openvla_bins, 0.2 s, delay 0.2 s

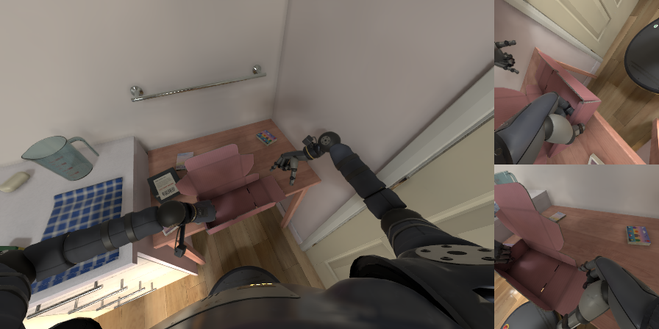R 142 46 691, -39 89 24, -57 -44 69, 71, tips 15 -12 123, 15 104 124, 6 43 75, -10 41 66, -21 39 60. L -175 215 662, -33 35 88, -93 4 -37, 0, tips 18 -42 124, 16 -61 124, 6 -46 62, -11 -43 56, -22 -42 51. Base. Head -10 52. Camera 691, 0 -62 -79

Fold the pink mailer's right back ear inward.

128 128 128 128 128 128 188 128 128 128 128 128 128 128 128 128 128 128 128 128 128 128 126 129 127 128 125 124 0 127 128 129 128 128 128 128 128 128 128 128 128 128 128 128 128 128 128 128 128
